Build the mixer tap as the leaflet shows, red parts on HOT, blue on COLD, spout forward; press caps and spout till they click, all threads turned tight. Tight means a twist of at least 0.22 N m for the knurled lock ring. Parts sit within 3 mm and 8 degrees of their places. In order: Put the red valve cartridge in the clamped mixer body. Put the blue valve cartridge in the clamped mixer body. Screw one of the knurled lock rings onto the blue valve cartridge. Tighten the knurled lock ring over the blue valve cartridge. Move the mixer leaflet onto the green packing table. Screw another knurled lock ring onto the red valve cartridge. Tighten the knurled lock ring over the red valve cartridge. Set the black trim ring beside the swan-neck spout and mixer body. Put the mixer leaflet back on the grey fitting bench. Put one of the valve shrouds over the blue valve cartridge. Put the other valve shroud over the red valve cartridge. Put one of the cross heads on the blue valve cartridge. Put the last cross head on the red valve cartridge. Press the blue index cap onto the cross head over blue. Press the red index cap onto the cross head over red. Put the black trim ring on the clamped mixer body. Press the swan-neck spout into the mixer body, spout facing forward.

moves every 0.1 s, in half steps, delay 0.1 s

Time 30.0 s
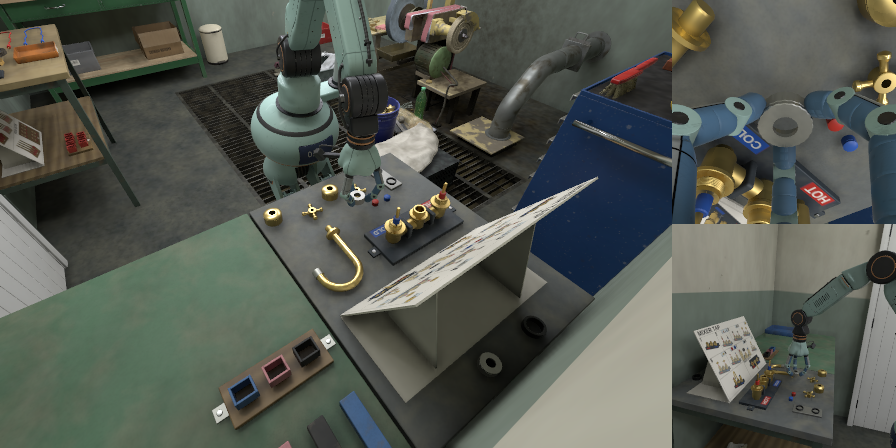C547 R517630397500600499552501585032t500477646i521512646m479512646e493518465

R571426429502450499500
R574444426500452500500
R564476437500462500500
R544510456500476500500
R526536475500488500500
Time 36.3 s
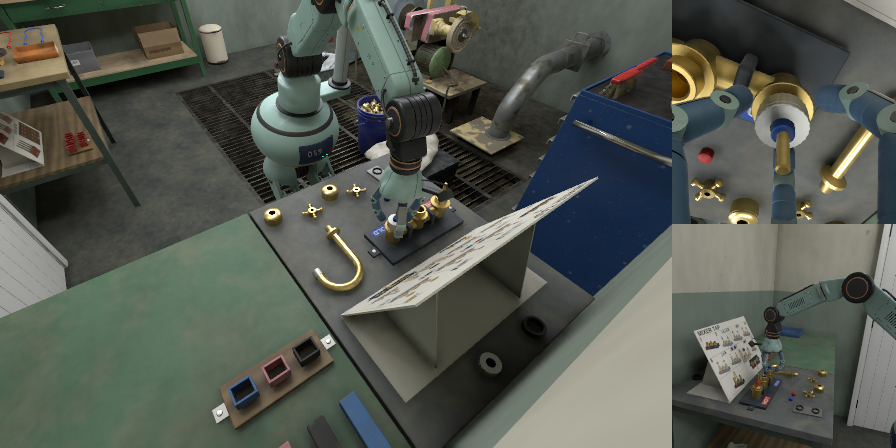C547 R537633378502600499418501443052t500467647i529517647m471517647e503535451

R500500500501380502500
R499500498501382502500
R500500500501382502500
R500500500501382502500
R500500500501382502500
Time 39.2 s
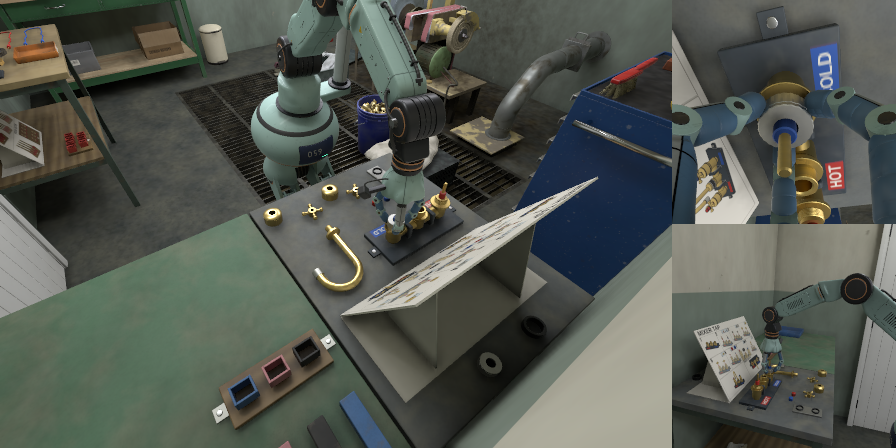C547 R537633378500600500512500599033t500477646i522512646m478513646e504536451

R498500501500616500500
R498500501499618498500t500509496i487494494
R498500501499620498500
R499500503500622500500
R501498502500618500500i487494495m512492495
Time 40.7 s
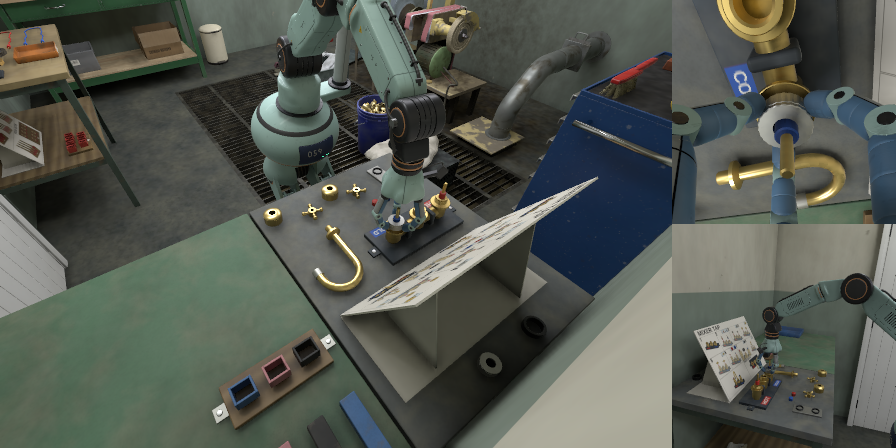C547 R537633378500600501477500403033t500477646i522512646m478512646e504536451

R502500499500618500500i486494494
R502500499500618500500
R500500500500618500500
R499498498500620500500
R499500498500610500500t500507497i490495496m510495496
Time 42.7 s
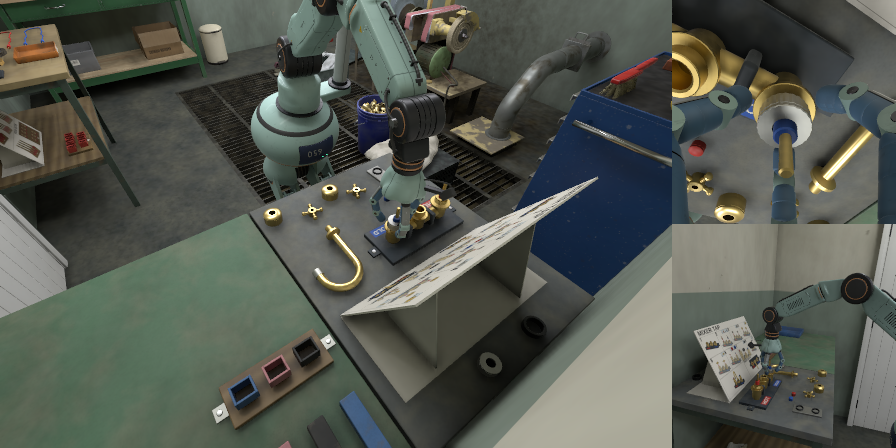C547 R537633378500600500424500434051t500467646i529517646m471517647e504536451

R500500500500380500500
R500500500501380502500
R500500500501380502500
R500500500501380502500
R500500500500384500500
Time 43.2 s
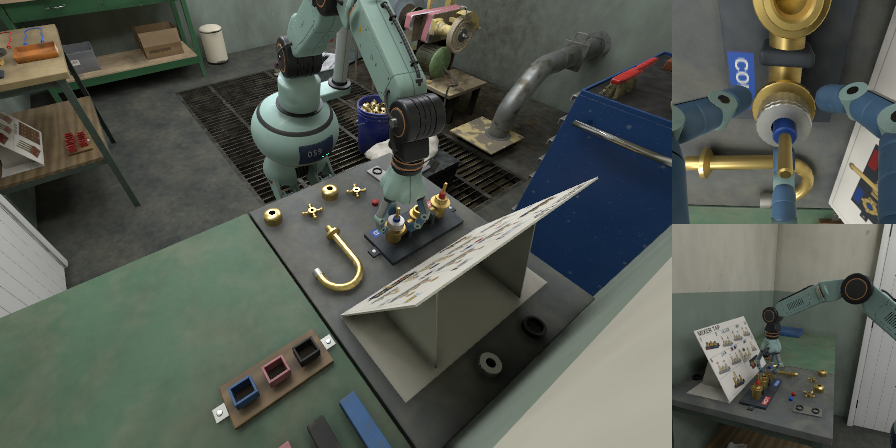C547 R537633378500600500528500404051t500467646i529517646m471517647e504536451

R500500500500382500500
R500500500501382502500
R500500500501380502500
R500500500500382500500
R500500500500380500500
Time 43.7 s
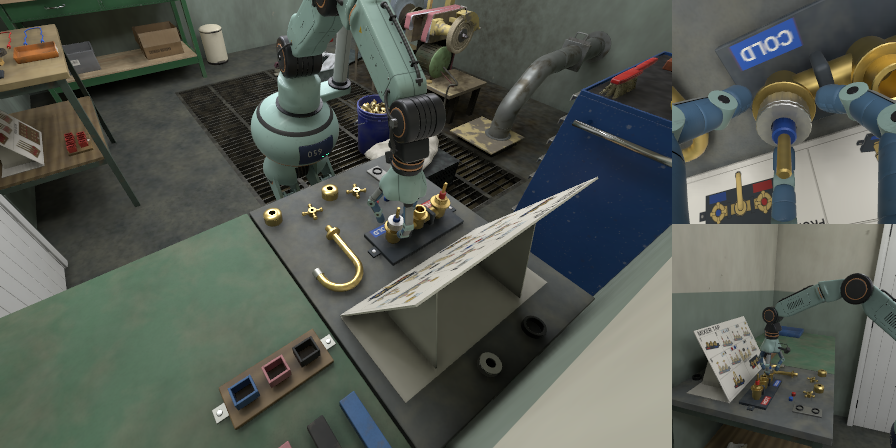C547 R537633378500600500598500481051t500467646i529517646m471517647e504536451

R500500500501382502500
R500500500501380502500
R500500500500380500500
R500500500500382500500
R500500500498390501500t500505500i495497500m505497500
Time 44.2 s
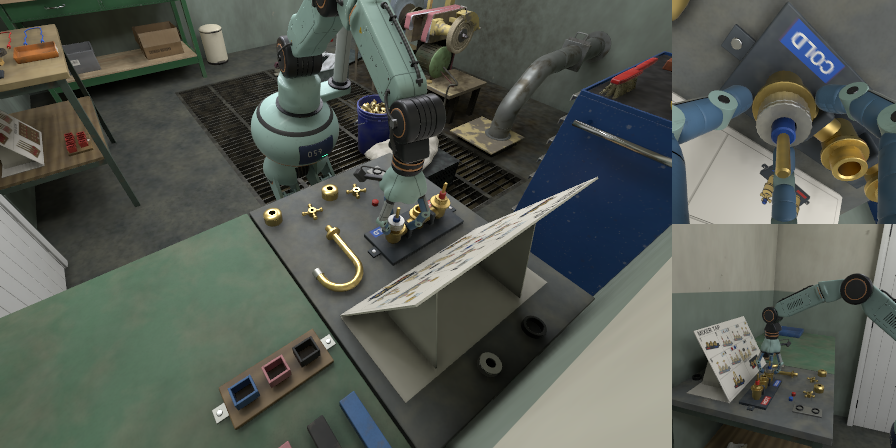C547 R537633378500600500559500581051t500467646i529517646m471517647e504536451

R500500500500432500500t500501500i497498499m503498499
Rt500510497i487492495m514492495
Rt500504500i496498500m504498500
Rt500503501
Rt500500502i504503502m496502502
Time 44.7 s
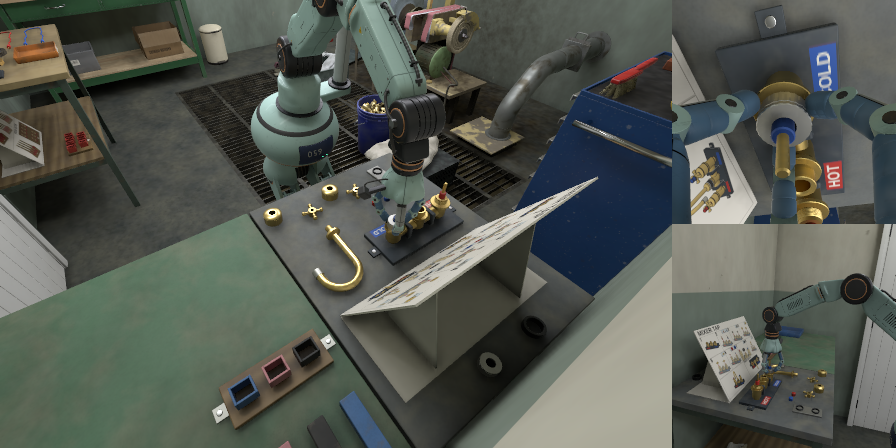C547 R537633378500600501510500599035t500474645i522512644m478513645e504536451

Rt500503501
Rt500507498i490494497m510494497
Rt500516493i477487489m523487489
Rt500522488i470482482m530483482
Rt500519491i476486486m524486486
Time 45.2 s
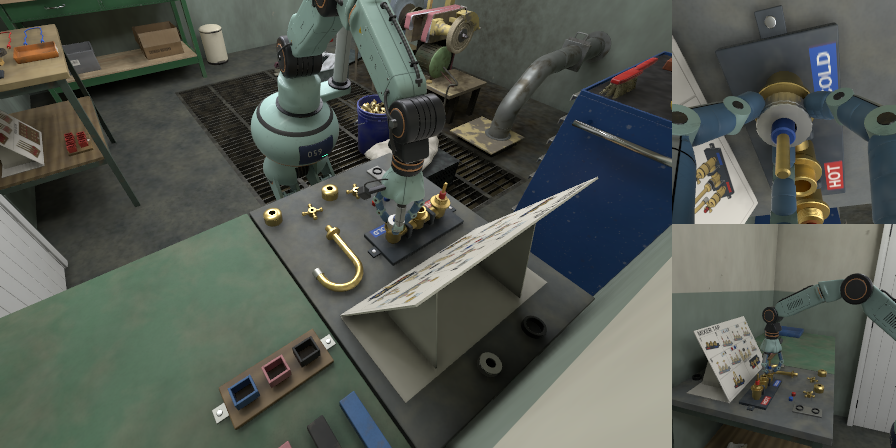C547 R537633378500600500511500599031t500477645i520512645m480512645e504536451

Rt500516493i479488489m521488489
Rt500514494i481489490m519489490
Rt500513494i482490491m518490491
Rt500512494i483490491m517490491
R500498500498508501500t500512495i484491492m516491492
R500498500500548500500
R500500500499594498500m516490492
R499500498499614498500
R500498500499618498500
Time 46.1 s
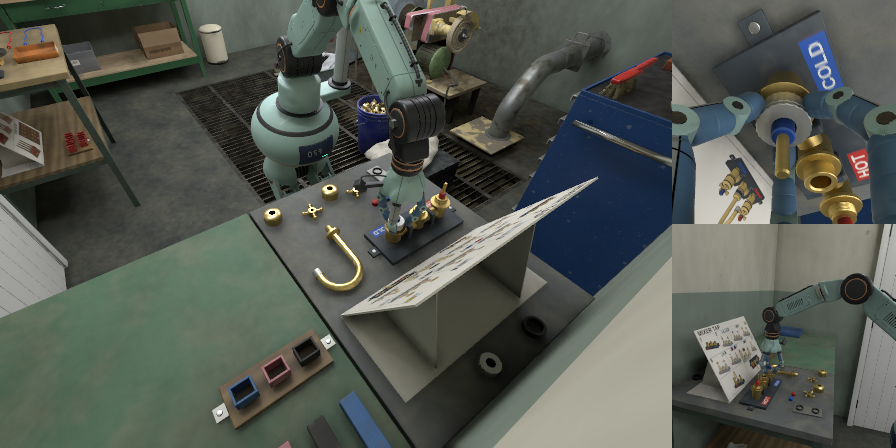C547 R537633378500600500545500589032t500476646i521511645m480512645e504536451

R500500500499620498500
R497500499499618498500
R497498499502616499500
R500500500502618499500
R500500500499618498500
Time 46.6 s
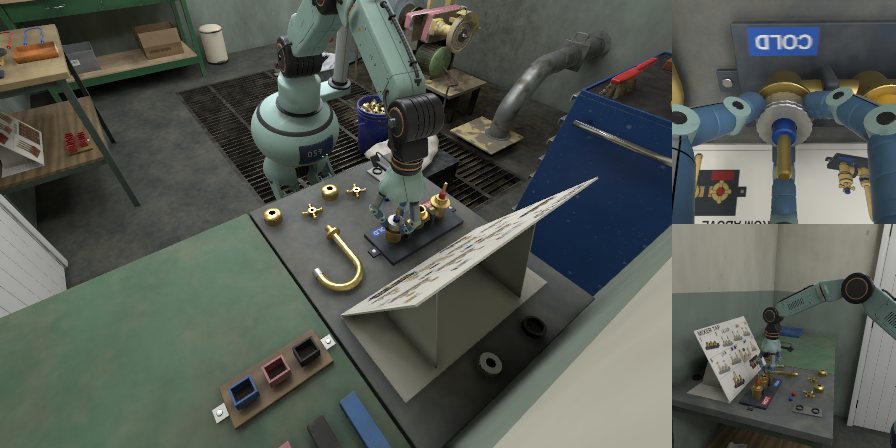C547 R537633378500600500600500498032t500476646i521511645m479512646e503535451

R498498501499620498500
R498500501499616498500
R498500501499620498500
R498498501499618498500t500512495m515489492
R500500500499620498500
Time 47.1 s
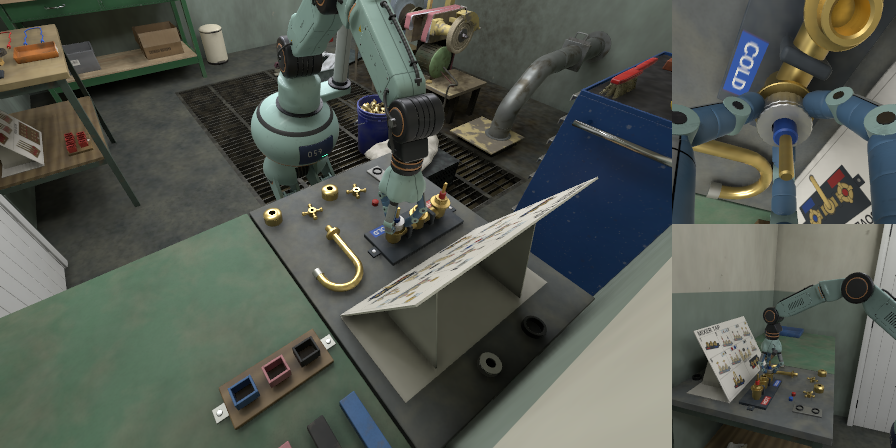C547 R537633378500600499543499410032t500476646i521511645m480512646e503535451

R500500500500618500500
R498500501499620498500
R500500500499620498500
R500500500499618498500
R500500500499618498500
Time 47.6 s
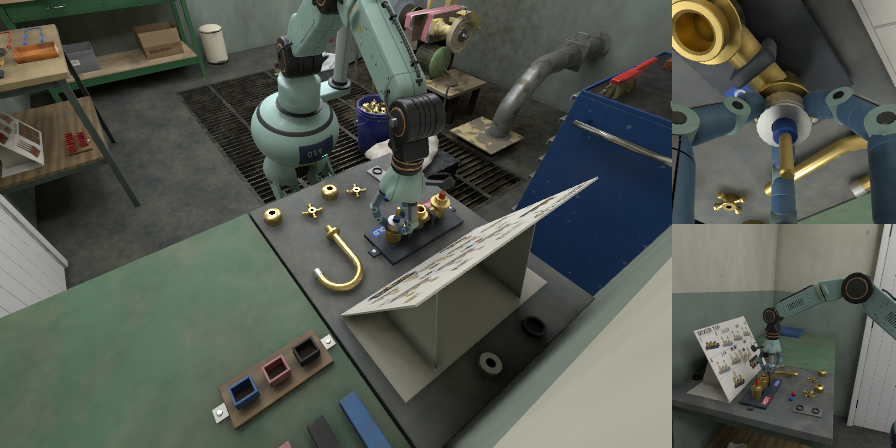C547 R537633378499600499437499422032t500476646i521511645m479511645e504535451

R500500500499618498500
R500500500499618498500
R500500500499612498500t500509497i488494495m511492495
R500500500500570500500t500503499i496498499m504497499
R500500500500524500500t500499500i501500500m499501500
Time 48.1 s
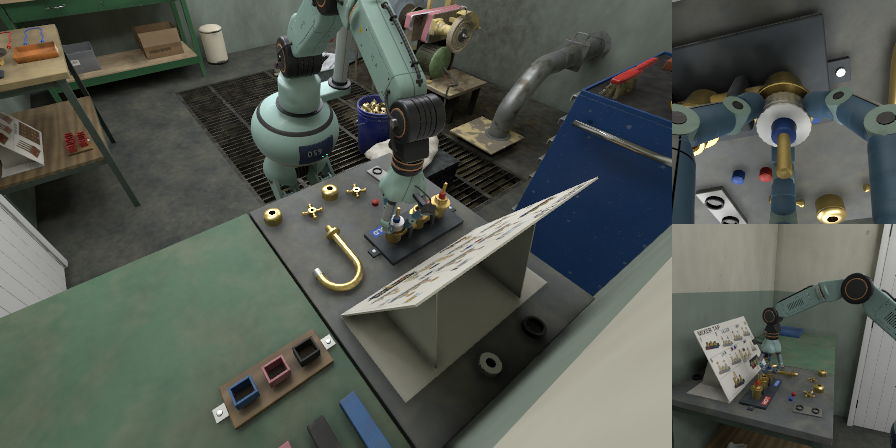C547 R537634378499600499402500521032t500476646i521511645m479511646e504536451

Rt500497500i503502500m497502500
R500500500t500495500i504503500m496502500
Rt500492500i506504500m493504500
Rt500494500
hold
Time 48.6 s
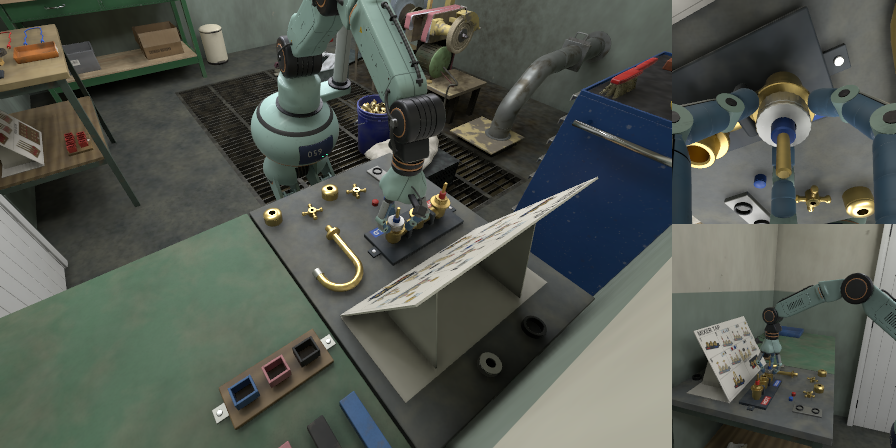C547 R537633378499600500405499531042t500470646i525514646m475514646e504536451

R500500500500492500500i502501501m499501501
R500500500500450500500i501501501
R500500500501406502500
R500500500501386502500
R500500500501382502500
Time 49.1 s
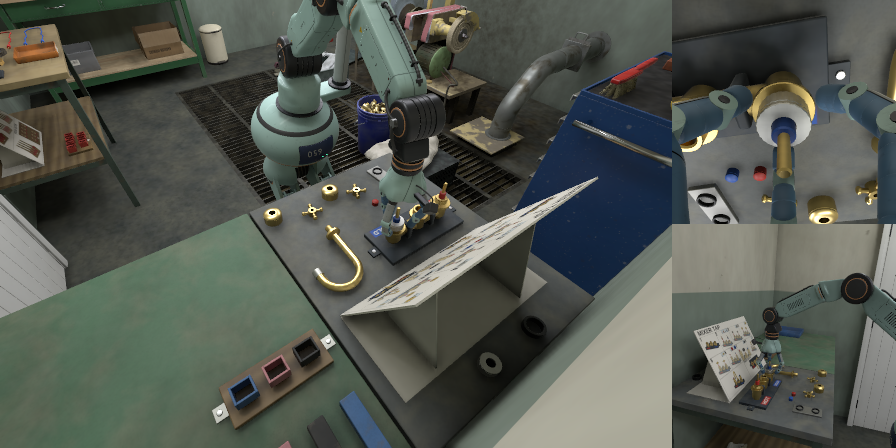C547 R537633378499600499400499495051t500467646i529517647m471516647e504536451

R500500500500382500500
R500500500500382500500
R500500500501382502500
R500500500501380502500
R500500500501382502500
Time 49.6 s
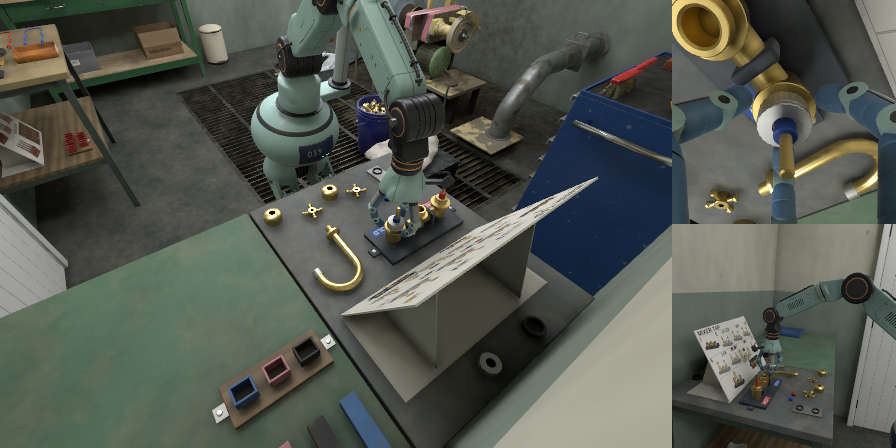C547 R537633378500600499462499408051t500467646i529517647m471516647e504535451

R500500500501384502500
R500500500501384502500
R500500500501384502500
R500500500501382502500
R500500500501380502500
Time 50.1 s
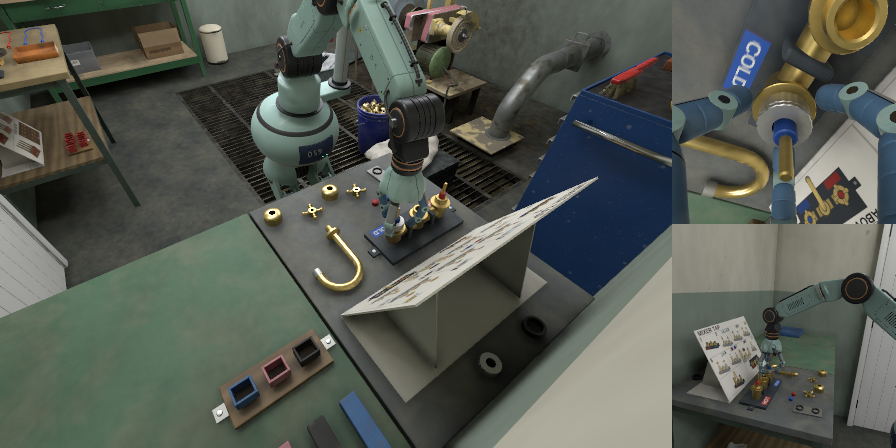C547 R537633378500600499565500424051t500467646i529517647m471516647e504535451

R500500500501380502500
R500500500501380502500
R500500500501382502500
R500500500500382500500
R500500500500380500500
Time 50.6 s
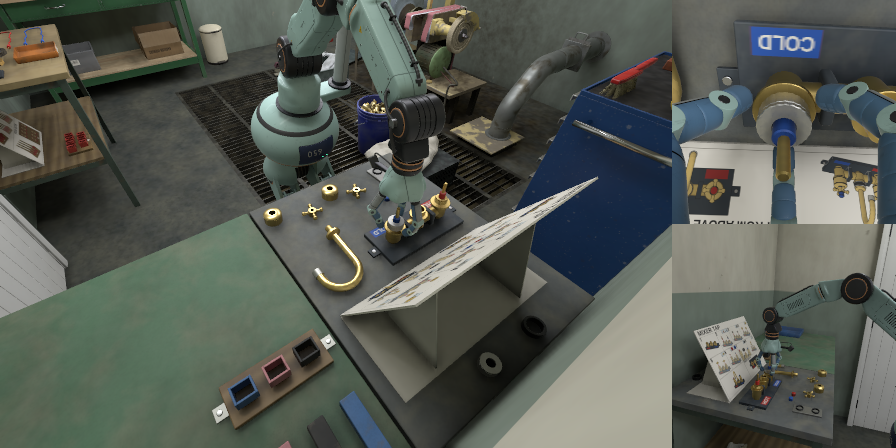C547 R537633378500600500597500525051t500467646i529517647m471516647e504536451

R500500500499384503500
R500500500499380503500
R500500500501388502500t500505501i494497500m506497500
R500500500500432500500t500511501i489494500m510494500
R500500500500474500500t500511501m505497500
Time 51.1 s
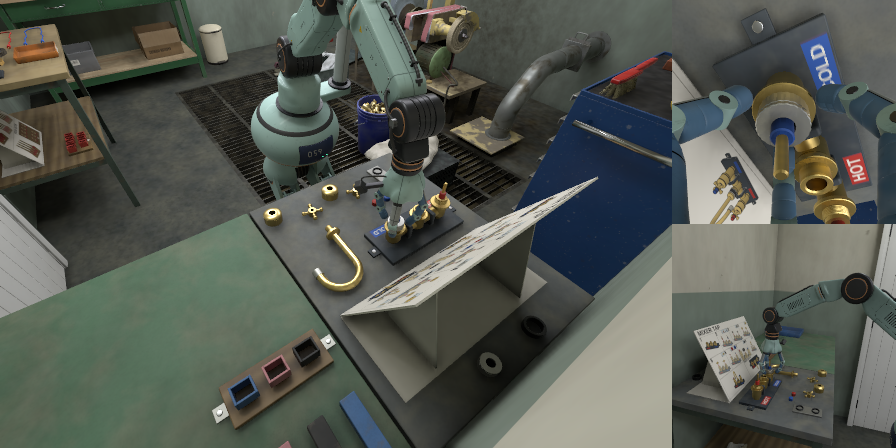C547 R537633378500600500521500598049t500467646i529516647m472516647e504536451

Rt500506500i495497500m505497500
Rt500504498i496497498m506497498
Rt500509495i490493494m513493494
Ri489493494
hold
Rt500512495i485492493m516491492
Rt500516493i480489489m522488488
Rt500519492i477487487m525486486
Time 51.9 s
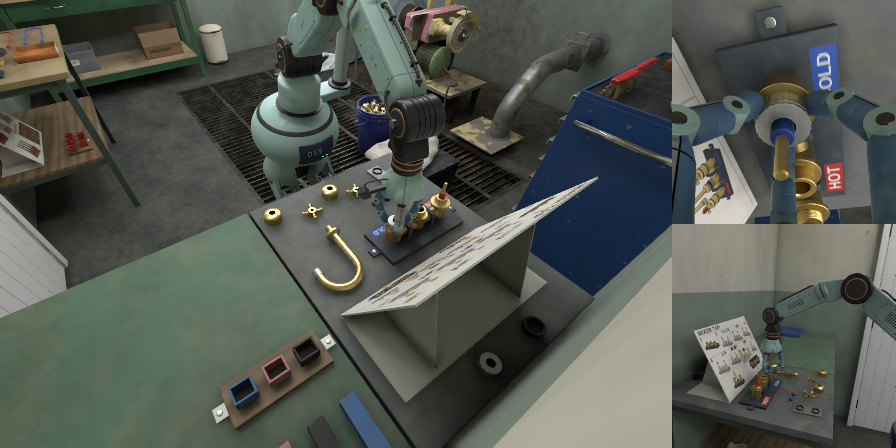C547 R537634378500600500510500599034t500475646i522512647m478512647e504536451

R500500500500508500500i476487487
R500500500500550500500
R500498500499594498500i478488488
R500498500497612499500i477490488m522483486
R499500498500616500500t500518492i478491489m518478487
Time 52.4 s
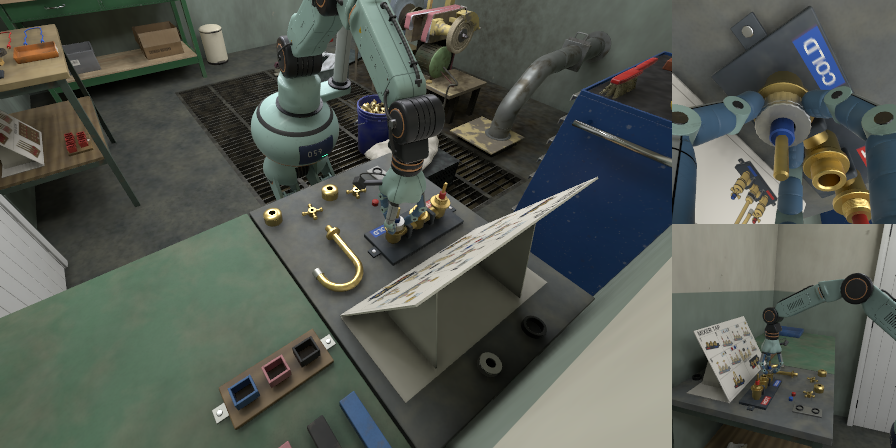C547 R537634378500600500555500584033t500476646i521511646m483520646e504536451

R499498498500618500500t500517492m513472487
R500498496500622500500i483491491m508468488
R499498494499622498500t500517493i486490492m503471492
R498498495499620498500t500517493i487491493m503472492
R495498493499616498500t500518492m505472491
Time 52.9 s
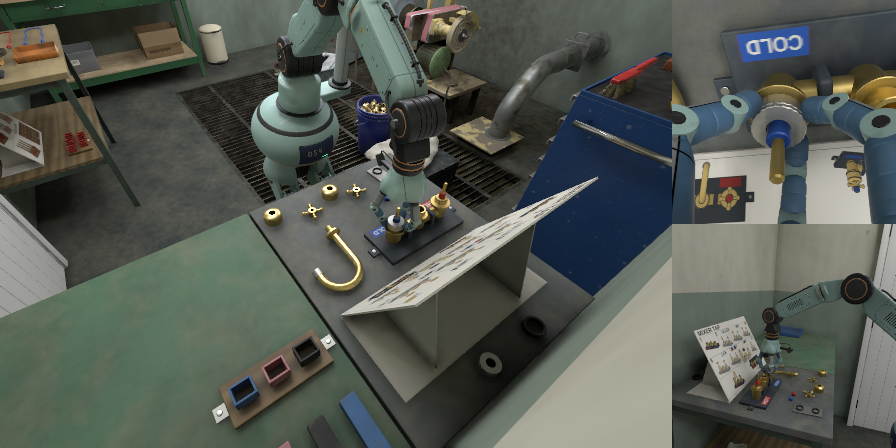C547 R538634379500600500599500488030t500474647i517512645m487519645e504536451

R493498494500620500500m506471490
R492498497500618500500
R492498497499618498500
R491498500499620498500t500519492
R492498501499618498500
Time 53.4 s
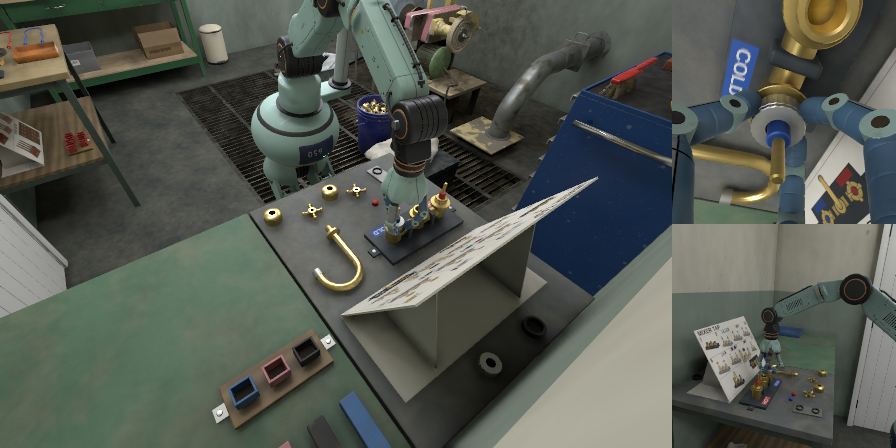C547 R538634378500600500533500406030t500474647i516512645m486518645e504536451

R493500503499618498500
R491500504499618498500
R493500505502620499500t500520491i488490493
R494500507502616499500
R497500508500590500500
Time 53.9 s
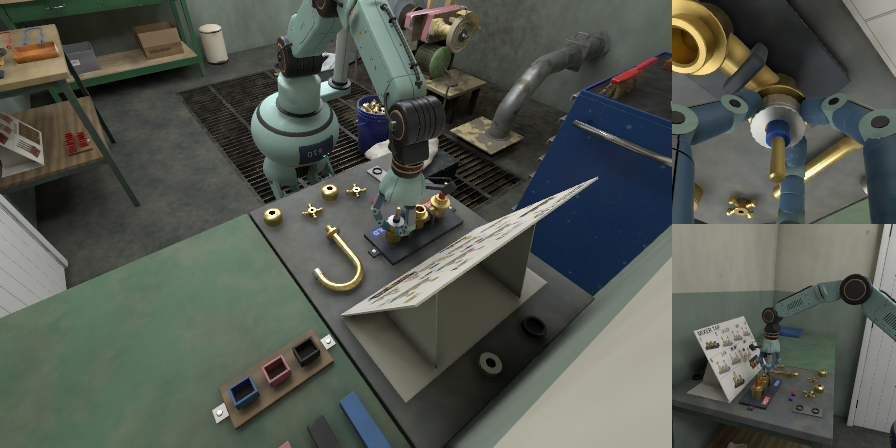C547 R537634377500600500430500429030t500473647i516512645m486518645e504536450

R499500507500562500500
R500498509500548500500
R501498508500546500500t501521491i488489493m506471490
R501500508500546500500
R503500507500546500500
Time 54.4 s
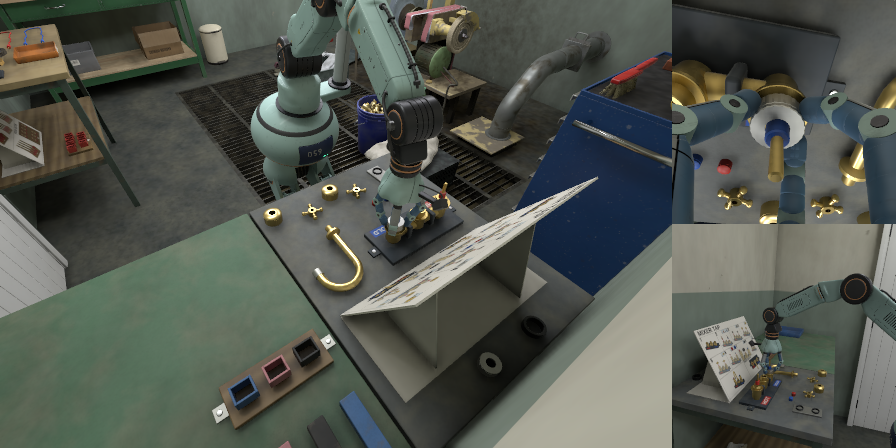C547 R536634377500600500403500477030t500473647i516511645m487518645e503536450

R503500507500546500500
R505500507500546500500t501521491i488490493m505472491
R505500507500548500500
R507500506500544500500
R506500504500534500500
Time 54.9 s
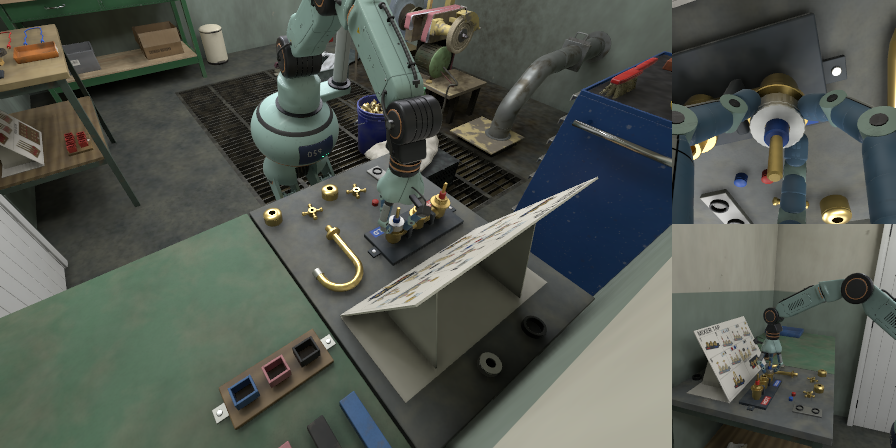C547 R536634378500600499402500520030t500473647i518509645m489518645e503535451

R503500501500488500500
Rt501521491i486494493m502472492
hold
R503500503
hold
R501500502
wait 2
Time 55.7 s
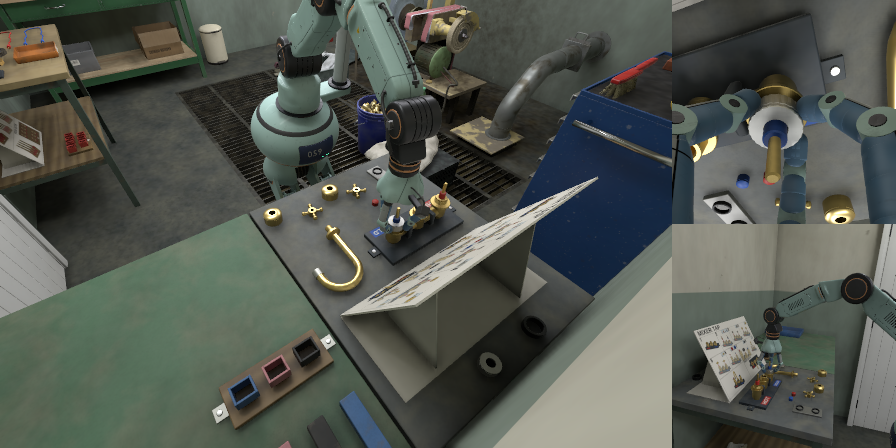C547 R536634377500600499402500519029t500473647i516509645m488518645e503535451

hold
R500500500
hold
Rt501522490i490493494m503474492
hold
Rt501518493i492494496m504479494
Rt500507498i497498499m503494499
Rt500499500i501500500m499500500
Rt500497500i502501500m497501500
Rt500495500i504502500m495502500
Rt500495499i509506500m490502501
Rt500497500m487499502
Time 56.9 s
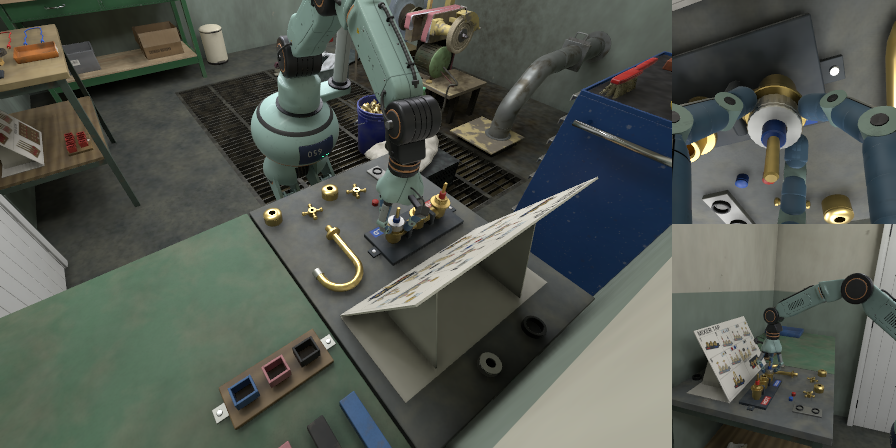C547 R536634377500600499402500518035t500469647i518510646m486520645e503536451

Rt500501500i506504501m487498502
R500500500500498500500t500503500m493496501
R503498503500476500500m498497501
R507498506501452502500m501498500
R509498505501444502500m501499500
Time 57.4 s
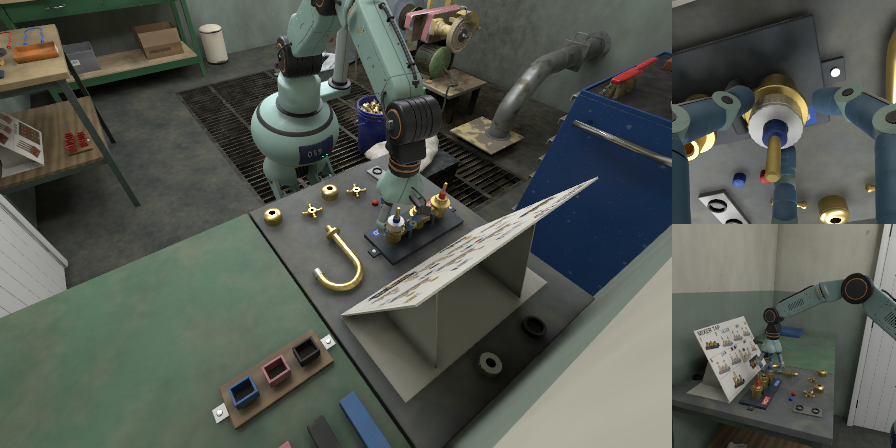C547 R536634377500600499401500511047t500469647i526515647m472517647e503535451

R507498501503448501500t500505500i496498500m504497500
R504498500502466499500m505497500
Rt500505500i496497500
Rt500505500i496497500m505497500
Rt500505500i496497500m505497500
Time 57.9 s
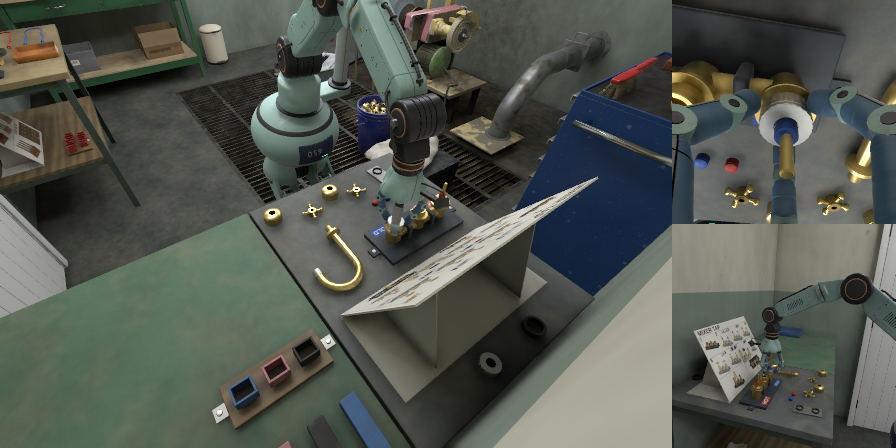C547 R538633378500600500403500475038t500474647i523514647m476514647e504536451

Rt500505498i493496497m507496497
Rt500511495i484491492m517490492
R500502500t500517491i477487486m523487486
Rt500516492i478488488m522488487
Ri478487488m523488487
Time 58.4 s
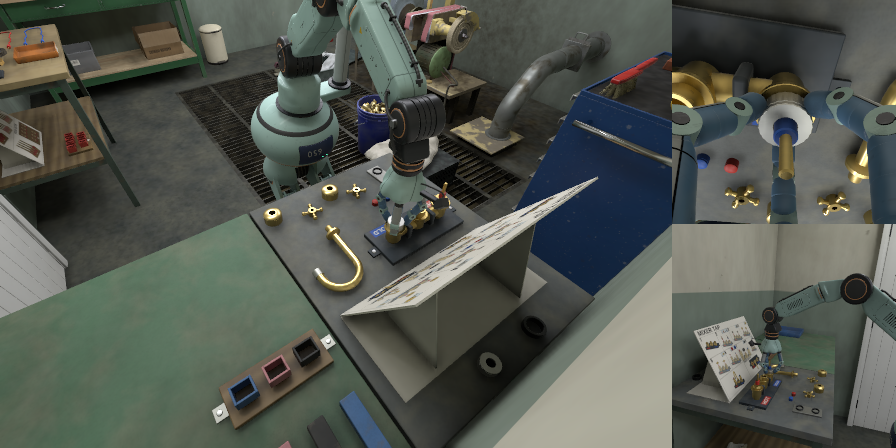C547 R537633378500600500403500475032t500478646i521512646m479512646e504536451

Rt500517492i476486487m525487486
Rt500518491i475485485m526486485
Rt500519491
hold
R500498500500512500500
R500498500500526500500
R500498500500532500500
R500498500500532500500i473488485m524484485
R502498499500532500500
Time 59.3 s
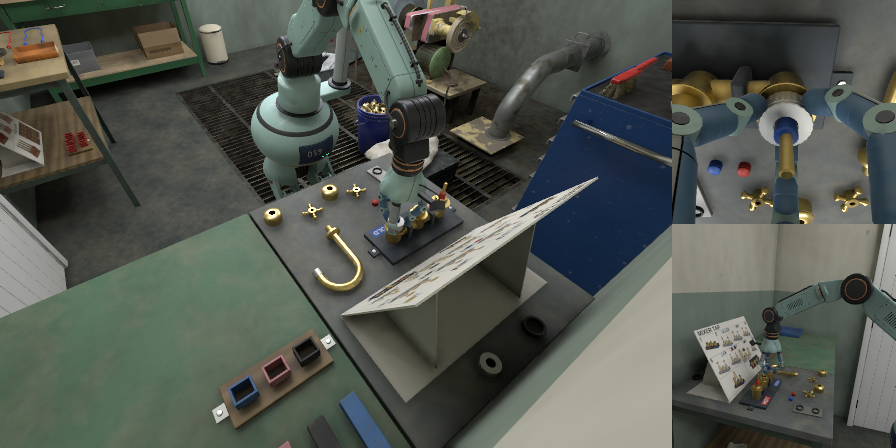C547 R537633378500600500400500491031t500478646i523509646m481514646e504536451

R502498499500532500500t500518491i471492486m521481486
R499498498500524500500
R499498498500516500500i470495486m518478486
R499498498498514501500i470496486m517477486
R500500500500500500500
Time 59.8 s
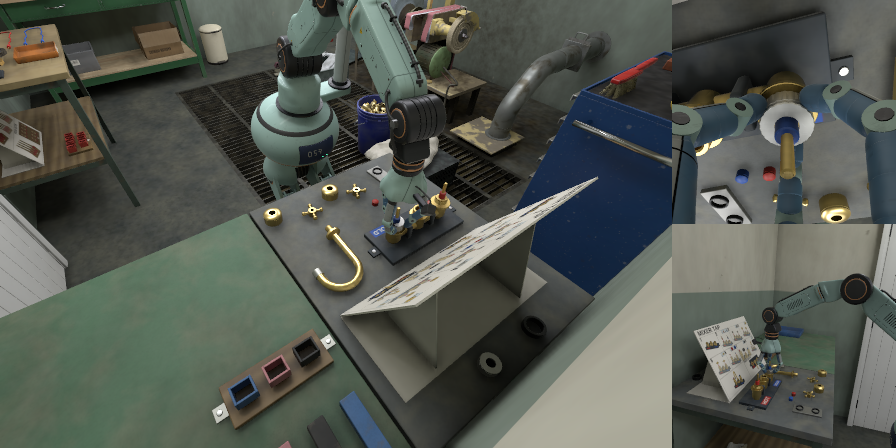C547 R538633378500600500401500514031t500478645i524507646m483517646e504536451

Rt500517492i469497486m516475486
hold
Ri469498486m516475486
hold
Rt501516492i470497486m517476486
Rt500508497i487496495m510490495
Rt500499500i500499500m500500501
Rt500498500i502501500m498501500
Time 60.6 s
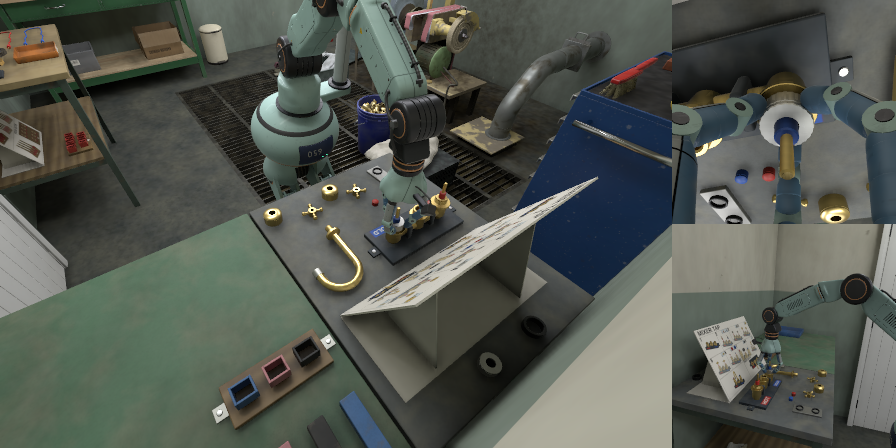C547 R538633378500600500401500512032t500478645i524508646m482516646e504536451

Rt500496500i503503500m496501500
Rt500492500i505507500m491502500
Rt500491500i505509500m490501500
Ri502506500m492500500
Rt500497500m496499500
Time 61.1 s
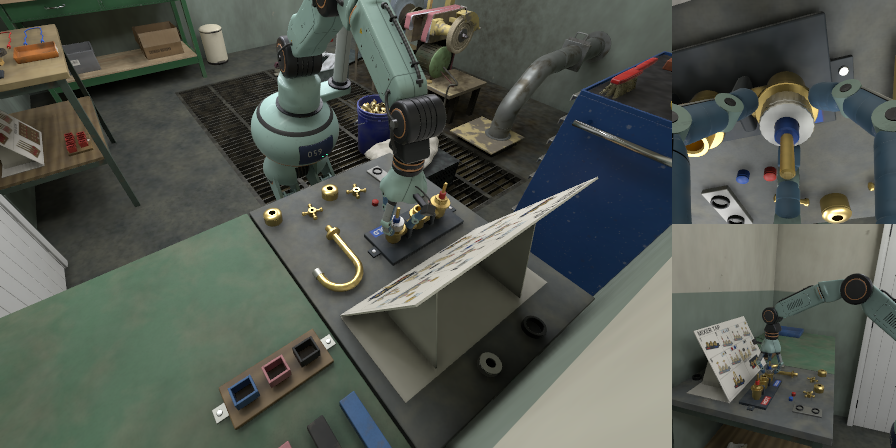C547 R538633378500600500401500513047t500469646i529513646m475519647e504536451

R500484500t500499501m499498500
R500462500t500500501i499501500m500499500
R499436503
R500418504t500501500m501499500
R499426513500476500500t500503499i497498499m503498499
